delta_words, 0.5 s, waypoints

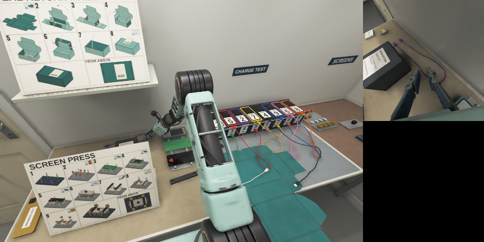R -214 659 618, -68 72 12, 18 0 98, 21. Base. Camera 699, 0 65 76, 100 0 0

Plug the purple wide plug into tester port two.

R left 4 down 11 away 2 B500500500
